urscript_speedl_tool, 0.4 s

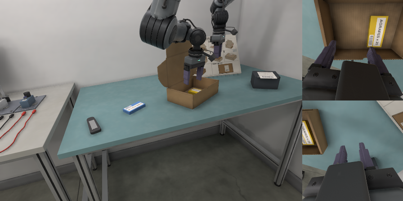R 387 226 1038, -1 100 0, 61 0 80, 32. L 186 287 807, -6 99 10, 84 0 54, 78. Base. Camera 408, -4 43 90, 100 10 0

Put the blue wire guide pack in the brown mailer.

speedl(in_tool([0.000, 0.000, 0.000, 0.00, 0.00, 0.00]), a=5) # right
rq_move(168) # right
speedl(in_tool([-0.032, -0.227, -0.007, -0.06, 0.00, 0.46]), a=5) # left
rq_move(44) # left
set_base([0.000, 0.000, 0.000])
